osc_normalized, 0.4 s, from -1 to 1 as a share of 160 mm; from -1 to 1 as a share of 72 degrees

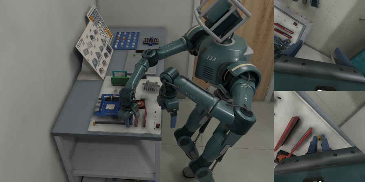R 545 23 874, 0 0 -100, 82 57 0, 15. L 413 262 1115, 0 0 -100, 0 100 0, 110. Base. Camera 724 1053 1916, -17 -77 -62, -97 25 -4

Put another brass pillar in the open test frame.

[0.000, 0.000, 0.031, 0.000, 0.000, 0.000, 1.00, 0.000, 0.000, 0.000, 0.000, 0.000, 0.000, -1.00, 0.000, 0.000, 0.000]
